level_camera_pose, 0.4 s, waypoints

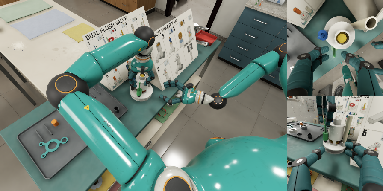R 140 578 461, -89 24 38, 35 -15 92, 50, tips 0 -34 146, 12 33 147, -12 33 146. L 19 534 466, -1 100 1, 100 1 7, 31, tips 0 24 146, 12 -23 147, -12 -23 146. Base. Camera 666, 5 80 59, 100 -6 0
R535645365411524538535485592050t500500500i500500500m500500500 L505633366499600501600501507031t500500500i500500500m500500500 B500500500

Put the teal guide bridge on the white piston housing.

R535644365411524538535485592051t500500499 L505632366499600500600501507040t500508503i500492502m500492503
